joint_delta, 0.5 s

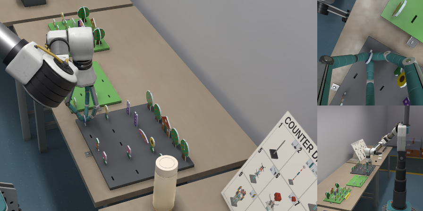R joints 43 46 -84 113 48 -78 76, 427 -167 28, 0 0 -100, 99 -10 0, 5, tips 0 -9 200, 7 5 200, -8 5 200. Torso joints 468. Base. Camera -99 -1442 1124, 43 67 -60, 86 -50 5

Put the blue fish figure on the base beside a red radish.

R536469516544531428543533t500530486i464478478m535479480
